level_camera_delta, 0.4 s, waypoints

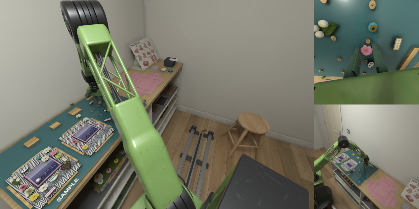R -435 644 809, 0 100 0, -100 0 9, 30. Base. Camera 671, 0 63 78, 100 0 0

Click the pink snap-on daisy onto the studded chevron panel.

R502463470500465500494 B500500500
